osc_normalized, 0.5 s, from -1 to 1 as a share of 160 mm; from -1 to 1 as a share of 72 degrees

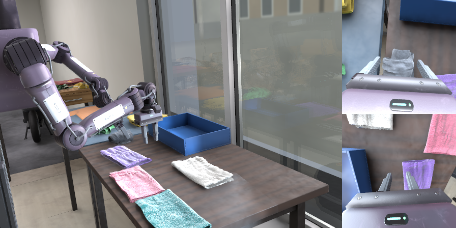R 507 -94 91, 0 0 -100, -99 -16 0, 40. L 492 232 37, 41 1 -91, 1 -100 0, 103. Base. Camera 2 -1378 544, 42 88 -25, 89 -45 -8

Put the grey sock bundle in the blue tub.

[0.000, 0.000, 0.000, 0.000, 0.000, 0.000, 0.27, 0.029, -0.001, -0.102, 0.000, 0.000, 0.000, -0.88, 0.000, 0.000, 0.000]
